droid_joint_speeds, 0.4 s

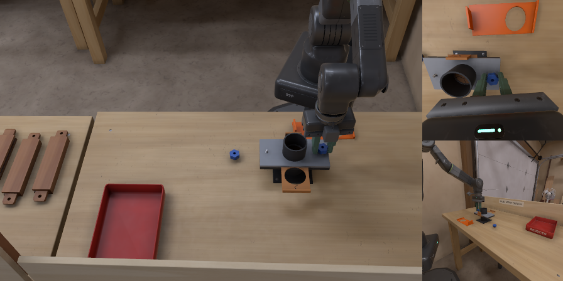R joints -23 28 89 0 63 -5, 502 116 84, -1 0 -100, -47 88 0, 25. Torso joints 331. Base. Camera 1215 213 972, -55 -32 -78, -43 90 -6

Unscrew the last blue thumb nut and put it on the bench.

[-0.01, 0.00, 0.01, -0.02, 0.00, -2.22, 1.00, 0.000, 0.000, 0.000, 0.000]
